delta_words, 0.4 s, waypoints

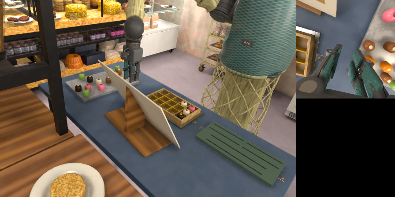R -32 498 955, 1 100 -1, -70 1 71, 28. Camera 586, 5 54 84, 100 -10 0

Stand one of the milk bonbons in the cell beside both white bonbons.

R left 106 down 4 away 46 tipaway 0
